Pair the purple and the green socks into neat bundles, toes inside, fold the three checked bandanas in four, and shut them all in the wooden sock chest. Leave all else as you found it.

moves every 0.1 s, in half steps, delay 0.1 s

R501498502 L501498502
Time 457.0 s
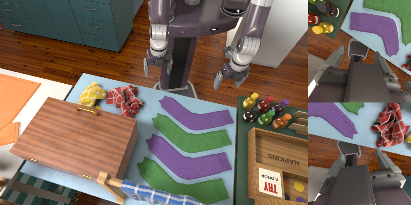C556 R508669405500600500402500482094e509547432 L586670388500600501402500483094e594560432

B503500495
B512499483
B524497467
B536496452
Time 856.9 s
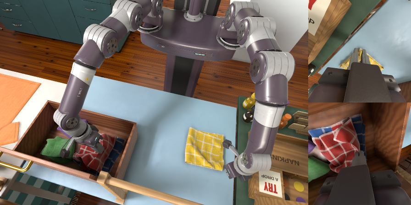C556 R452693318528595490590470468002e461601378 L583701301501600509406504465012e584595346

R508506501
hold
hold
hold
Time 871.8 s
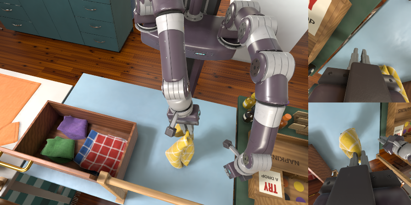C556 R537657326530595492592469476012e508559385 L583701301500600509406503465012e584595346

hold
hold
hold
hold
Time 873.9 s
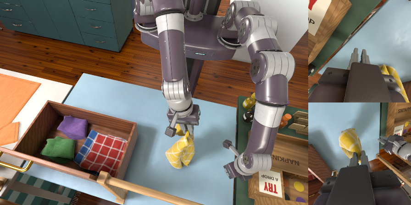C556 R537657326530595492592469476012e508559385 L583701301500600509406503465012e584595346

R498496501 L498494504497510500500
R497494500 L498490507493518501500
R497492500 L498488510490524501500
R497492500 L499486511489528502500
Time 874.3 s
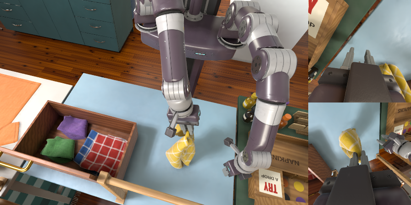C556 R537656326530595492592469476012e508559385 L583700302500600504403501476034e584591347

R497492500 L498484513486530502500
R496492498499500498500 L498484515484530500500
R496492498 L496484517483528499500
R496492498 L493482519483528499500
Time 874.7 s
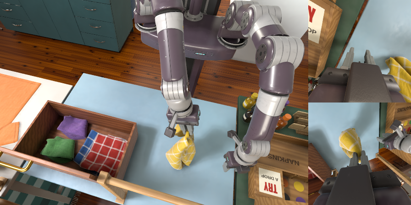C556 R536655325530595492592468476012e508559385 L583698304500600494400499495034e584585349

R496492498 L491482521480526499500
R496492498 L491482523479524497500
R496490498 L490482525476524497500
R496490498499500498500 L490480528475520498500
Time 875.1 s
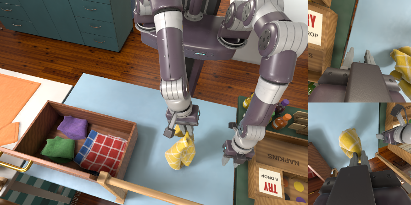C556 R536654324531595492592468476012e507559385 L581694308499598479401502514034e584577353

R496490498 L487478530473516500500
R495488497497500500500 L485478534469512501500e494480529
R495488497 L480478538467508502500
R495488497499500498500e496498498 L478476545468504506500
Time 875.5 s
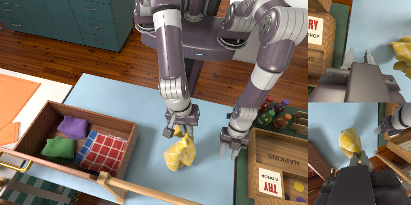C556 R535652323531595490592468477012e507560386 L578690315496590457403508524034e582571360

R495484494 L474472546467502508500
R495488494499500498500 L471478549467502510500e483508517
R495490494e496504498 L468480552468502512500
R495486497e496498495 L464478553469502516500e479526513
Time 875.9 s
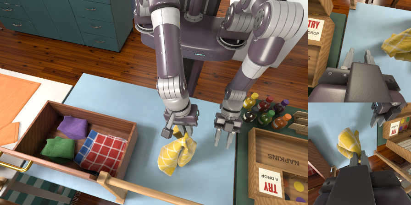C556 R534650321532594490591467477012e506559386 L573685325490577437403508524034e578571363

R495486497 L461480547469504516500
R495492497499500498500 L459488544470506518500
R495486494 L455488539472508519500
R493482492499500498500 L452492536473510518500
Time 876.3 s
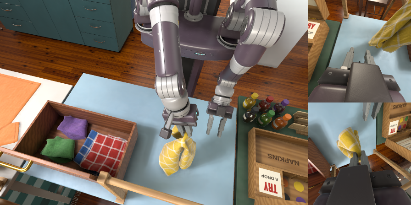C556 R533648320532594490591466477012e505559386 L566682333481562424403503526034e574577364

R494478490497500500500 L450496531472514516500
R492478488496500498500 L450500528474516512500
R492480491 L453500525477516510500
R493484492 L463500519484514506500
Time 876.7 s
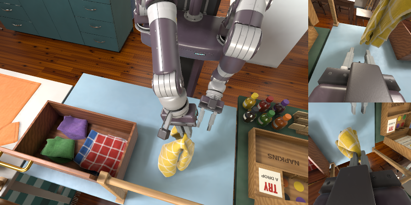C556 R532643317533593488591465478012e504558386 L554681340467542416407499536034e565592366

R496490495 L475500511490510504500
L488500505
R500496503 L497500503497502500500
hold
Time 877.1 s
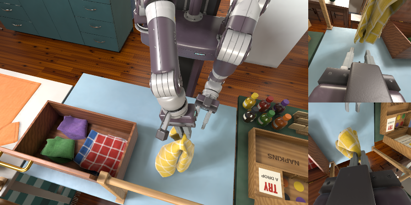C556 R532642316533593488591465478012e504558385 L551681341463538416409500540034e563595367

R500498503
hold
hold
hold
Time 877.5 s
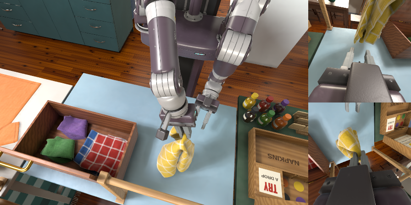C556 R532642316533593488591465478012e504558386 L551681341462538415409500541034e563596367

hold
hold
hold
hold
hold
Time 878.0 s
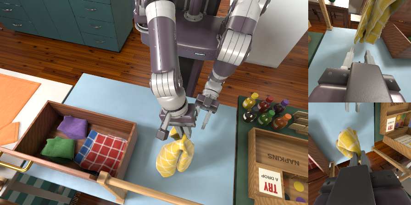C556 R532642316533593488591465478012e504558386 L551681341462538415409500541034e563596367

hold
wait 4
R500490503 L498500494498498501500
R500482503 L497502484
R500468503 L498506470496498501500
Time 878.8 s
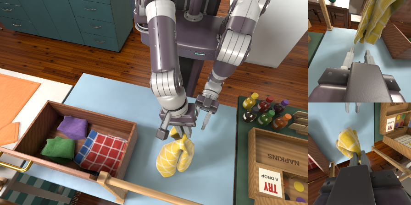C556 R532641316533593488591465478012e504558386 L551682340463537415408500540034e563596367

R500460503 L497508460494496502500
R500454503 L496510456494496502500
R500456503 L494508457494496502500
R500466503 L498506467496496501500
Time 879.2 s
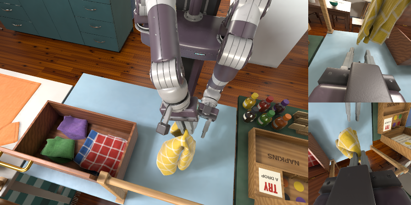C556 R532632316533593488591465478012e503555388 L550684330464532412407500538034e564599364

R500476503 L500502479
R500486503 L499500490498498501500
hold
hold
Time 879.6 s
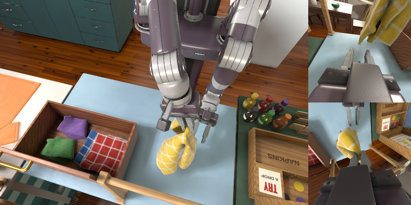C556 R532629316533593488591465478012e503554389 L550685326466531411407500536034e564600364

hold
hold
hold
hold
hold
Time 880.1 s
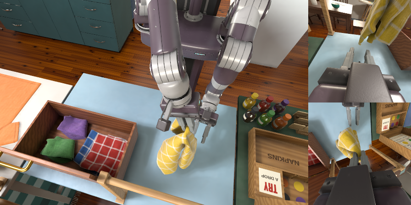C556 R532629316533593488591465478012e503554389 L550685327466531411407500536034e564600364

L498500501500500500494
L497506497
L494512490497500500500
L489518478
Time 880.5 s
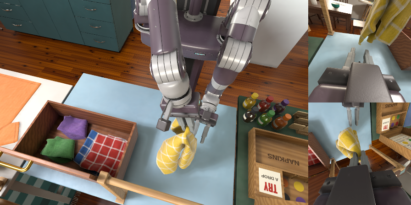C556 R532629316533593488591465478012e503554389 L550686326466531411407500536028e564601363

L484522466
L483520459498500501500
L482514458
L485506465
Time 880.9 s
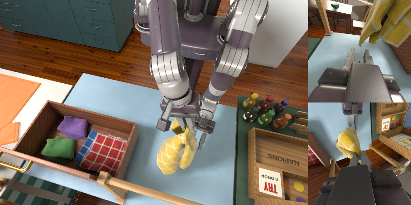C556 R532629316533593488591465478012e503554389 L546690318465529411407500536028e563605362

L492500478
L495500491
L499498498
hold
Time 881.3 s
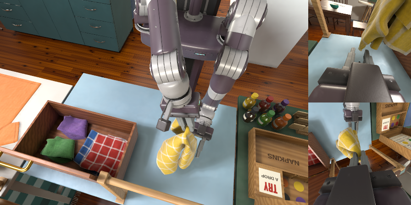C556 R532629316533593488591465478012e503554389 L545691313465529411407500536028e563605361

hold
L500498503500500500471
hold
hold
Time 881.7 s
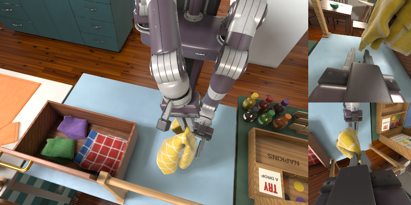C556 R532629316533593488591465478012e503554389 L545691313465529411407500536004e563605361

hold
hold
hold
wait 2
R495500507499500498500 L504492502500500494500
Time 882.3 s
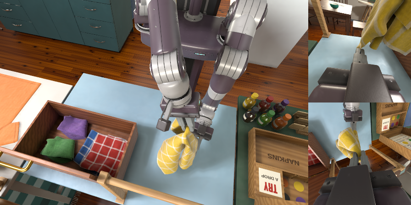C556 R532629316533593488591465478012e503554389 L545691313465529411407500536002e563605361

R489502509 L508482503499502490500
R478506514 L517466507498502483500
R470510518 L524454506498504473500
R466514522 L528446505498504467500
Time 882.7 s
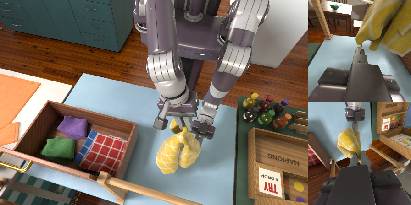C556 R528630318534593487591464478012e501552390 L547686314467532411408509537002e565597361

R469516525 L527442506498504467500
R469518525500500500500 L525440507498506467500
R469520525 L522440510497508466500
R474518522 L516438510495510467500
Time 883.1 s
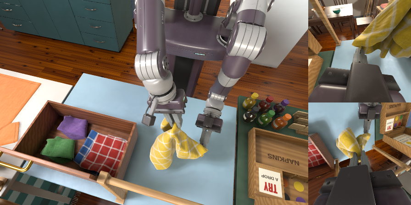C556 R522634322535593487590463478012e498550392 L553675315472539413414531542002e569581365

R480516520499500498500 L512438511497512469500
R486514517 L510438512497512469500
R488510513499502498500 L509438511497514469500
R488510513 L508438512497514469500
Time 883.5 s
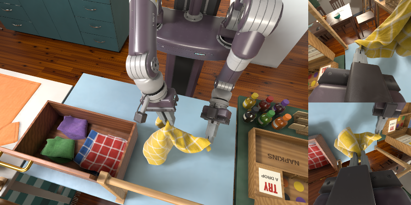C556 R518638326536593487590462478012e496549393 L556662317474544414428550548002e572565371

R491512514502502499500 L508438512497514469500
R491514514 L506438513497514469500
R491512514499502498500 L505440512495514470500
R492512515 L505442512495516470500
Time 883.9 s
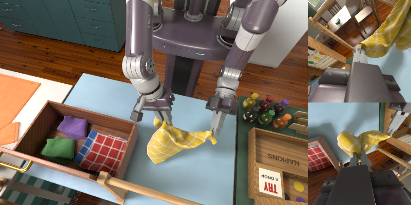C556 R516640327536592487589462477012e495549393 L557651319475548416444564553002e574554379

R492514515 L505442512495516470500
R492514515499500498500 L505442512495516470500
R492514515500502497500 L505442512496516471500
R492514515 L504444510495516473500
